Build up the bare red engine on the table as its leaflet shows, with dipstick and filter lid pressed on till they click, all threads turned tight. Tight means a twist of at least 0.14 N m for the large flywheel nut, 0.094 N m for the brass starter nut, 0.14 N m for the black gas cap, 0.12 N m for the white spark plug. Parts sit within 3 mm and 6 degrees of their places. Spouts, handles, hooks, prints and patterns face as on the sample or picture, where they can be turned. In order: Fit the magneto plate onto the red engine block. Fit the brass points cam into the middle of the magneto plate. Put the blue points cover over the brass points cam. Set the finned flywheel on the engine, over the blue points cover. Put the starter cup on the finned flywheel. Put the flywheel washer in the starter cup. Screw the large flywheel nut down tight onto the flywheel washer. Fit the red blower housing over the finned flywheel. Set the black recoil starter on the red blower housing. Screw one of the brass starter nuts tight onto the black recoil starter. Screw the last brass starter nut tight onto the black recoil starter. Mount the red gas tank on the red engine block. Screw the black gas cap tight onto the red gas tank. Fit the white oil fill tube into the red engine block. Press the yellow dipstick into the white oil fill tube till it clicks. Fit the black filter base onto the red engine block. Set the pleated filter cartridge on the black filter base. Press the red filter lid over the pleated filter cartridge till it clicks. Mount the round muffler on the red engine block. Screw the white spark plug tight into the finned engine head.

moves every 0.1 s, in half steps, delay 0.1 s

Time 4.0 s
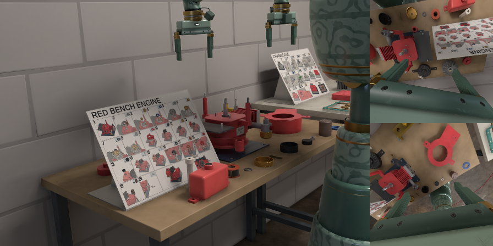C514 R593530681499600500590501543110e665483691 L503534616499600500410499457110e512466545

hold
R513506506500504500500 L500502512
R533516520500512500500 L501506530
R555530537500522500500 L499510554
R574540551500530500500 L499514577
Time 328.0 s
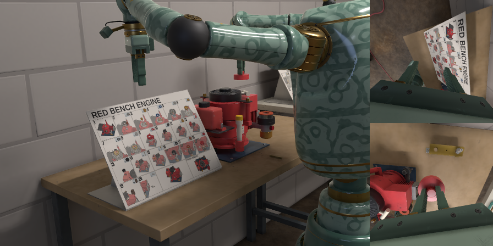C514 R560560705498600500545500589022e631511687 L463542541499600500474500597064e497511481

B491482461
B495489476
hold
hold
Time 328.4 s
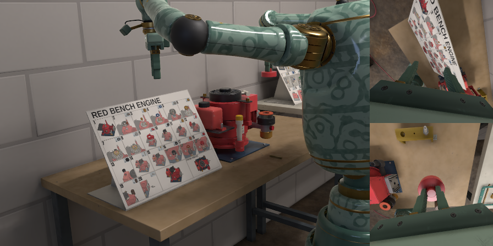C514 R588560715498600501556501583022e656511688 L472542564499600500486500599064e497511500

hold
hold
hold
hold
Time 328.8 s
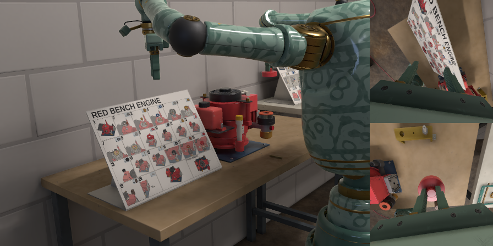C514 R587560715498600501556500583022e656511688 L471542564499600501486499599064e497511500

hold
hold
hold
R497500484500488500500
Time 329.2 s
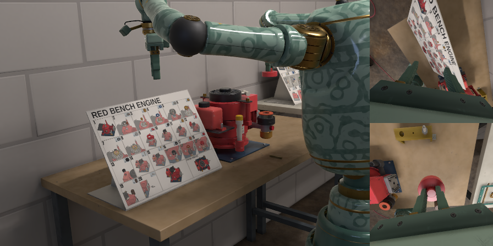C514 R588560715498600501556500583022e656511688 L472542564499600501486499599064e497511500

R492502465500474500500
R487504439500456500500
R481508418500440500500
R479510406498432500500
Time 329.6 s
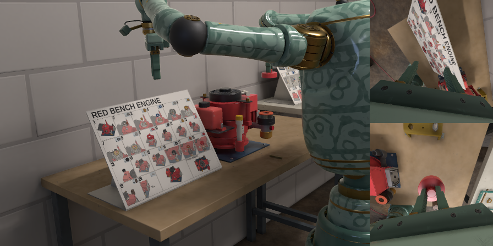C514 R586560708498600501539500592022e656512688 L472542564499600500486499599064e497511500

R476508403498430498500
R476508403498428498500
R476510401498426500500
R476510401498426500500
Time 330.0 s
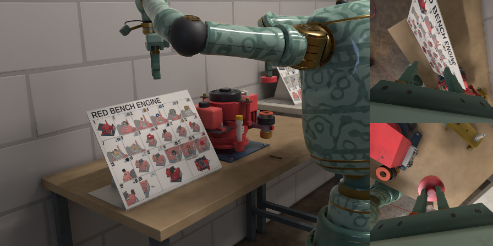C514 R581563687499600501487499599022e654514689 L472542564499600500486499599064e497511500

R476510401500428500500
R476508403500428500500
R476510403498428498500
R477520407498428498500
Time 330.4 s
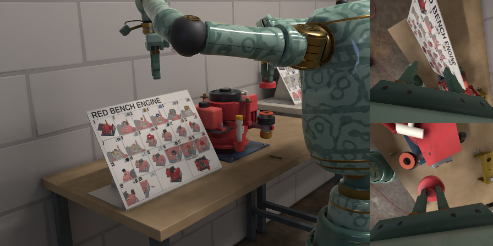C514 R576565666499600500437499578022e645516688 L472542564499600500486499599064e497511500

R480532412500428500500
R483552428500428500500
R488570445498432500500
R494566465498446502500
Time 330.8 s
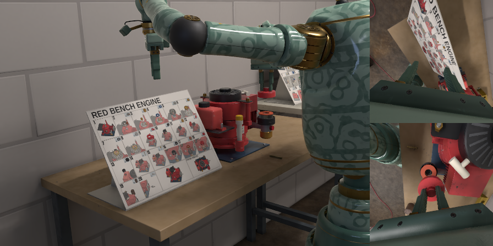C514 R571573648500600500406500533022e633523686 L472542564499600500486499599064e497511500

R497550482500460502500
R499526494500478500500
hold
hold
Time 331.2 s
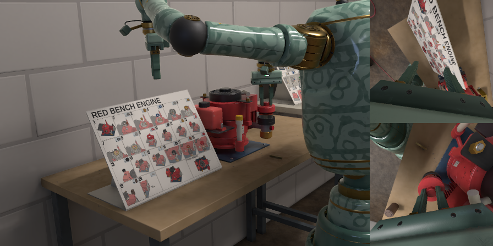C514 R570584643500600500400500502022e630534684 L472542564499600501486499599064e497511500

hold
R502500500
hold
R502500500500500502500
R502502498501500504500
R502506498
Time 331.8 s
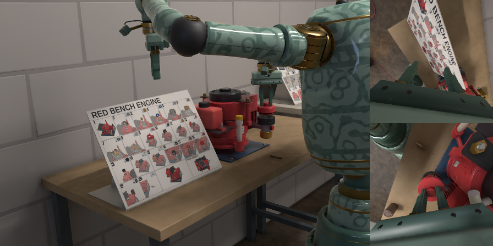C514 R570584643499600500400499502022e630534684 L472542564499600501486499599064e497511500

R500510500
R500510500e502516498
R500510500
R502510500
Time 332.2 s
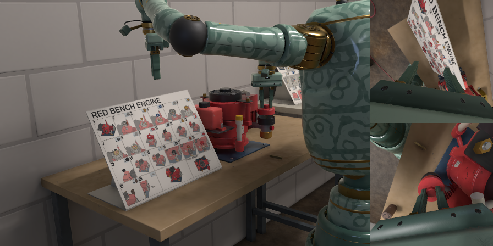C514 R570586643498600500400498502022e631537684 L472542564499600501486499599064e497511500

R502510498
R502510498
R500510500
R500510500
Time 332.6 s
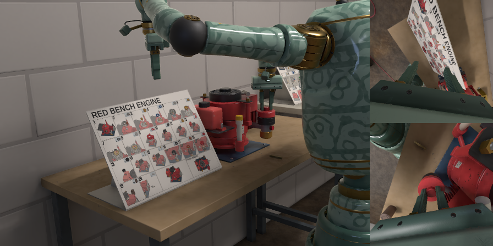C514 R570589643498600500400498502022e631539683 L472542564499600501486499599064e497511500

R500510500
R502498500
hold
R500500500
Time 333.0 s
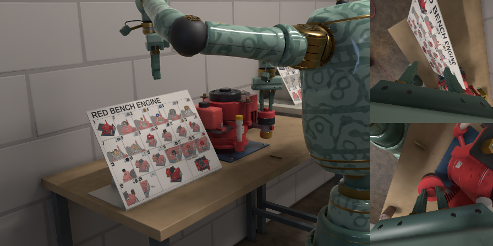C514 R570589643498600500400498502022e631539683 L472542564499600501486499599064e497511500

hold
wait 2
R500504500
R502508500
R502512500
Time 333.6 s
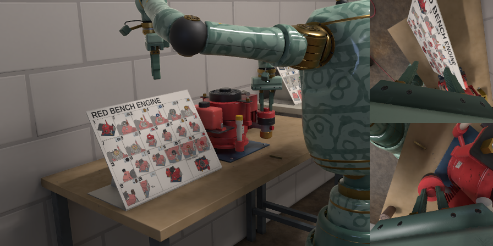C514 R570589643498600500400498502022e631539683 L472542564499600501486499599064e497511500

R502518500
R502522500
R502524500
hold
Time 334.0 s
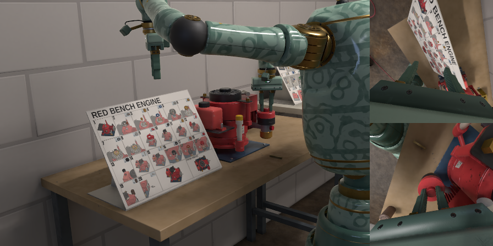C514 R570590643498600500400498502023e631540683 L472542564499600501486499599064e497511500

hold
R502512500
R502502500
R502500500
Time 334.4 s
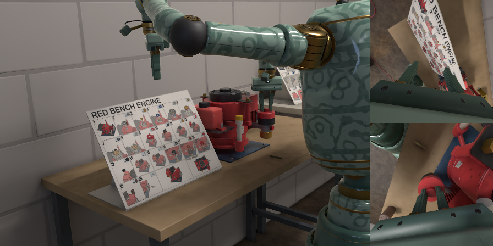C514 R570590643498600500400498503023e631539683 L472542564499600501486499599064e497511500

hold
hold
hold
R502500500498500500510
hold
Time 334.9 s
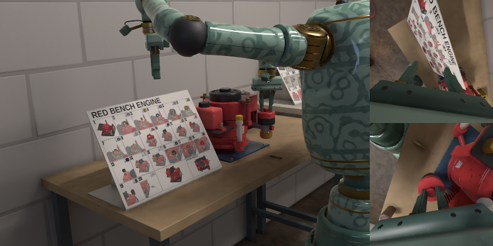C514 R570590643498600500400498502023e631539683 L472542564499600501486499599064e497511500

hold
R500500498
R500496498
R500480500500504500500
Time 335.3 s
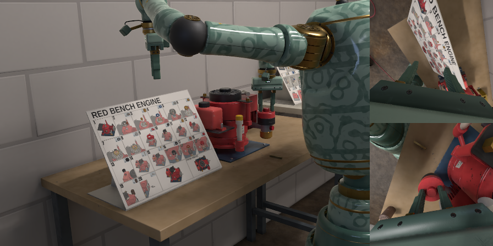C514 R570590643498600499400498502033e632540683 L472542564499600501486499599064e497511500

R505462503500508500500
R520460511500518500503
R540468519500530500511
R567486533500544498500
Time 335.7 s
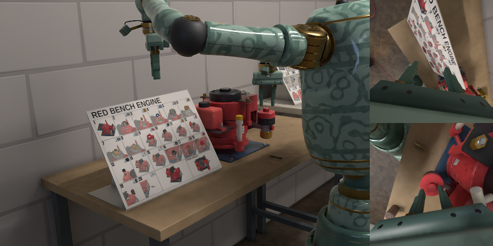C514 R572584644498600499400498510034e633534685 L472542564499600501486499599064e497511500

R589506543500556498510
R601520551500564498500
R605528552500566498509
R607532552500568498500
